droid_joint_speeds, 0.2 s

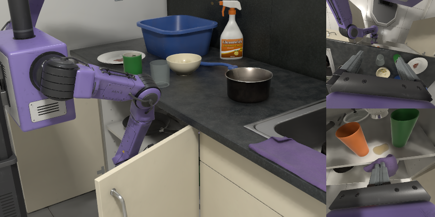R joints 74 -3 23 84 -13 78 132, 480 -80 45, 81 5 -59, 5 -100 0, 3. L joints 150 11 81 73 92 141 -168, 359 -3 752, 0 0 -100, 0 100 0, 94. Torso joints 684. Camera -259 -1333 941, 48 79 -39, 85 -53 -4

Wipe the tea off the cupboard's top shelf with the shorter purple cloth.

[0.00, 0.00, 0.00, 0.00, 0.00, 0.00, 0.00, 1.00, 0.00, 0.00, 0.00, 0.00, 0.00, 0.00, 0.00, 0.00, 0.000]
